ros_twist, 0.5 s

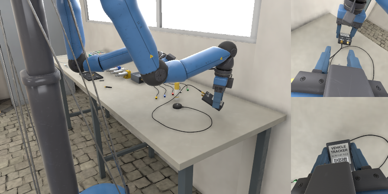R 528 -243 68, -5 8 -100, -82 -57 -1, 55. L 459 -104 165, 50 -70 -50, -81 -58 0, 44. Base. Camera -197 -911 477, 45 81 -37, 86 -50 -4

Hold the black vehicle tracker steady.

right_twist: {linear: {x: -0.001, y: 0.000, z: -0.001}, angular: {x: 0.02, y: -0.01, z: 0.00}}
right_gripper: {position: 0.045}
left_twist: {linear: {x: -0.002, y: -0.028, z: -0.001}, angular: {x: 0.00, y: 0.00, z: 0.00}}
left_gripper: {position: 0.044}
cmd_vel: {linear: {x: 0.000, y: 0.000}, angular: {z: 0.000}}
